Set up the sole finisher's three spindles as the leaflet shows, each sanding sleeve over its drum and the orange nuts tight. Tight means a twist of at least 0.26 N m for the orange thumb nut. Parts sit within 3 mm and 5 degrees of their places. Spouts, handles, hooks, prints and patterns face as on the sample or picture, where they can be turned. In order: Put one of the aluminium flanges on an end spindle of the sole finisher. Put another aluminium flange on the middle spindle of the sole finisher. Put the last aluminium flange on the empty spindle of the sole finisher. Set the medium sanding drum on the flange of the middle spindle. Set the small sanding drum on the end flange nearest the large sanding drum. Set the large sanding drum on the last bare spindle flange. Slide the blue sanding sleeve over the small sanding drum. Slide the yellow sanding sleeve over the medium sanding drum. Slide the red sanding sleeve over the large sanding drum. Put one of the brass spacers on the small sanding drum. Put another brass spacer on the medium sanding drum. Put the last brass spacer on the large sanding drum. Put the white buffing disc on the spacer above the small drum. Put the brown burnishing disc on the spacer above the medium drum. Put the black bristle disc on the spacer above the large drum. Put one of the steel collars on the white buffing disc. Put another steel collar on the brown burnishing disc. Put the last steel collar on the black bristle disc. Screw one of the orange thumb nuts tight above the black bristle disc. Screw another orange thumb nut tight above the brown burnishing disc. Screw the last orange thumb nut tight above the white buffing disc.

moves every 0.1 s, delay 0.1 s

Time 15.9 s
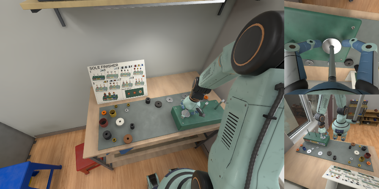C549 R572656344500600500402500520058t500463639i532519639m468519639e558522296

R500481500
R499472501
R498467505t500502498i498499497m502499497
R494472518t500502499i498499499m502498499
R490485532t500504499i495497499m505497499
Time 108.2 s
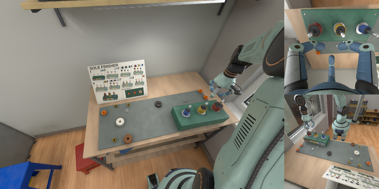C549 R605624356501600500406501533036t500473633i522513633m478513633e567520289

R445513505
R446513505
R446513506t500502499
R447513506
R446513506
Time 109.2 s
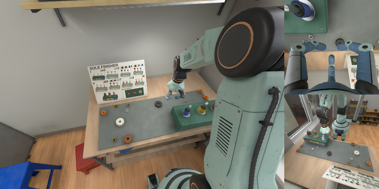C549 R545638362501600500406501533033t500476633i521512633m479512633e547521294

R446513506
R445513506
R447512506
R447513506
R446513506
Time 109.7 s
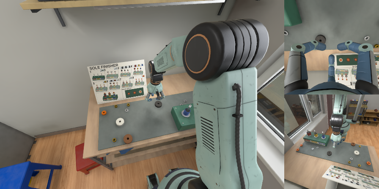C549 R516645365501600500406500533033t500476633i521512633m479512633e535527300

R446513506
R446513506
R447513505
R447513506
R446513506
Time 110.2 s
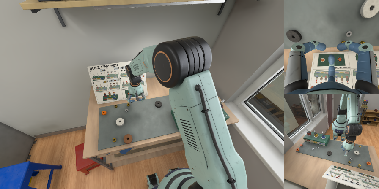C549 R486652368500600500406500533033t500476633i521512633m479512633e520538306

R446513506
R447513506
R447517506
R452522505
R467527503
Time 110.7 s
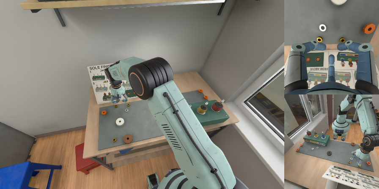C549 R457659371500600500406500533033t500476633i521512633m479512633e504555311

R483530502
R495526501500499501500
R499519501
R500510500
R500504500
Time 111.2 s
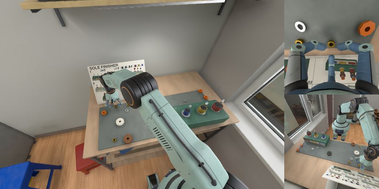C549 R447673372500600500405500533033t500476633i521512633m479512633e497569313

hold
hold
hold
R501507500
R501514500500500499500i499499500m501500500
R501516500t500502499i496498498m504498498
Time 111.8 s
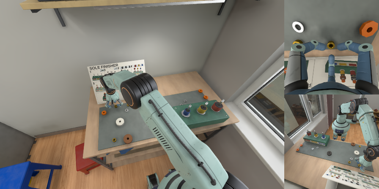C549 R448675372500600500405500533033t500476633i521512633m479512633e497571314

R500513500t500502500i498499500m502499500
R500507500t500502499i497498498m503498498
Rt500499500i501500500m500500501
Rt500501500
Rt500504501i497498501m503498501
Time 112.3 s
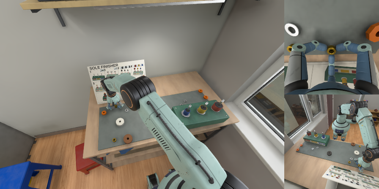C549 R448680372500600500405501533028t500477632i518511632m482510632e496574315

hold
Rt500505501m504497500
Rt500504500i496498500m505497500
Rt500502500i496498500
Rt500501498i497498498m503499498
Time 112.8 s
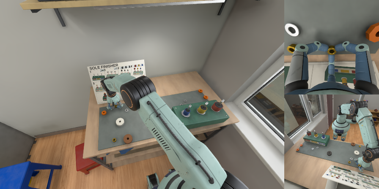C549 R448680372500600500405500533019t500482633i516509633m485508633e496574314

Rt500503496i494496495m505497495
Rt500506495i491495493m509495493
hold
Rm508496495
Rt500505498
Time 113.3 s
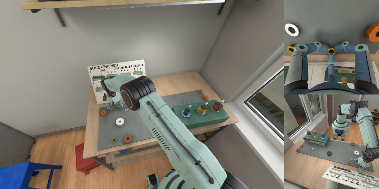C549 R448680372501600500405501533017t500483631i514508632m486507632e496574314

hold
hold
R500491500
R502481500
R509473498
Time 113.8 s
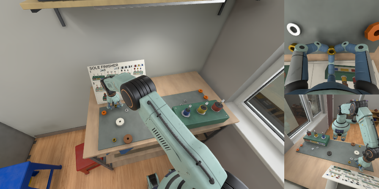C549 R448678372501600500405501533017t500483632i514508632m486507632e497573314

R518469496
R530470493
R541474490500499500500
R546479489
R548480489
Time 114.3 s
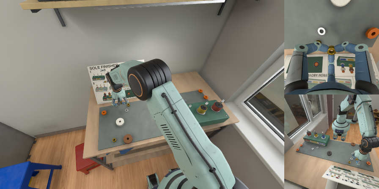C549 R463663369500600501405500532017t500483632i514508632m486507632e505555311

R547482489
R548482489499499500500
R548482489
R548481489
R548482489500499499500
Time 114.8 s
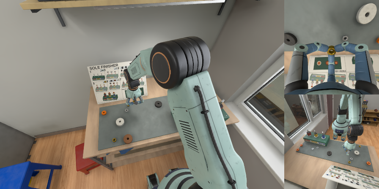C549 R489653363499600500405499531017t500483632i514508632m486507632e521536305

R547483489
R548482489
R547482489
R548482489499499499500
R548482489
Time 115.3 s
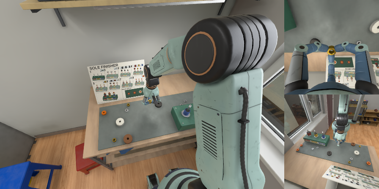C549 R515643357499600501405499530017t500483632i514508632m486507632e535524296

R547482490
R547482490500499500500
R547482489
R547482489
R547482489
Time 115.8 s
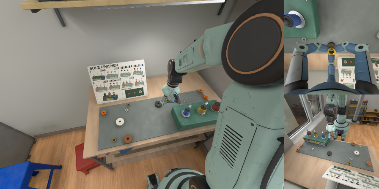C549 R541634351499600500404499528017t500483632i514508632m486507632e546516285

R548482490500499499500
R548483489
R546485489
R538495491499499499500
R527506495
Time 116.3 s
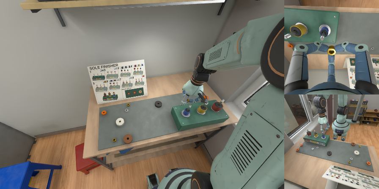C549 R566625345499600501404499527017t500483632i514508632m486507632e552512276

R514512498i493495495m509497495
R505513500
R500509500
R499505500
hold
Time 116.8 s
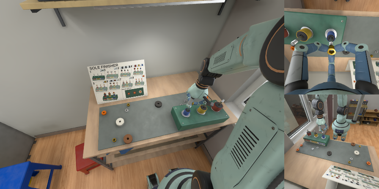C549 R572630344500600500404500526017t500483632i515508632m487507632e555513278

R500501500
hold
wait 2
R501503500
R502507500
R502509500
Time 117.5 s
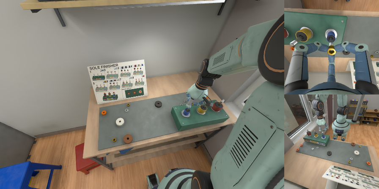C549 R572631344500600500404500526017t500483632i515508632m487507632e555513279

R501509501
R500510500
R500512500
R500516500
R500520500
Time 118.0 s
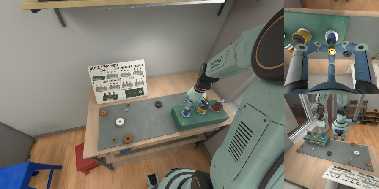C549 R572638344500600500404500526017t500483632i515508632m487507632e556515283

R500520500
R500516500
R500511500
R500507500t500504498i493496496m506497496
Rt500501500i498499499m502499499
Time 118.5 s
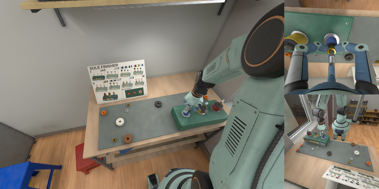C549 R572646344500600500403500526017t500483632i515508632m487507632e557518289

R500501500t500499500i501500500m499501500
Rt500497500i503502500m497502500
Rt500495500i504502500m496503500
Rt500493500i506504500m493504500
Rt500495500i504503500
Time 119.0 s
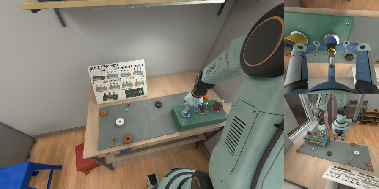C549 R572647344500600500404500526025t500479632i518510632m484510632e557518289

Rt500498500
hold
hold
hold
R500490500
R500479500
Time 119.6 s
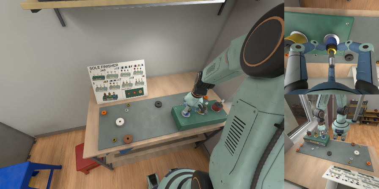C549 R572646344500600500404500526034t500476632i522512632m478512632e557518289

R500468500
R498461500
R490457497500501500500
R479458494
R465479489500502500500
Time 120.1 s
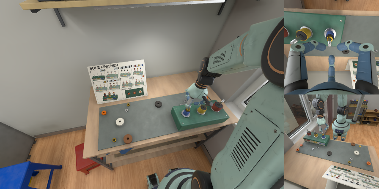C549 R569627343500600500404500527034t500476632i522512632m478512632e554512277

R454501485
R449513484499502501500
R450517484499502501500
R450519484500502501500
R449519484500502501500
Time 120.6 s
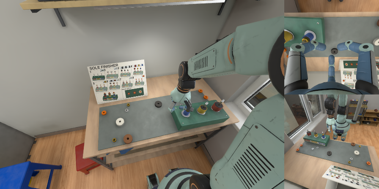C549 R544629335501600500405501531034t500476632i522512632m478512632e548510269

R449518484500502500500
R449519484500502500500
R450519485500502501500
R449520484
R449520483499502501500
